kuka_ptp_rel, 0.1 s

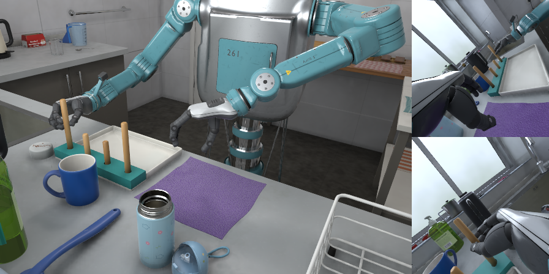R joints 7 39 -6 96 -10 -9 133, 587 -366 107, 77 62 -15, 63 -78 3, 10, tips 14 31 125, 21 56 125, 3 56 125. L joints 102 27 -118 93 59 -9 38, 558 -3 115, 17 -29 -94, -51 79 -34, 60, tips 15 -9 125, 21 -85 125, 4 -84 125. Torso joints 299. Base. Camera 1188 282 479, -83 -33 -45, -38 92 4

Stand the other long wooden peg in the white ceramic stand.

R: PTP_REL {A1 0.03, A2 -0.57, A3 0.10, A4 -0.73, A5 -0.27, A6 0.67, A7 -0.28}
R: GRIP(0.0)
L: GRIP(60.1)
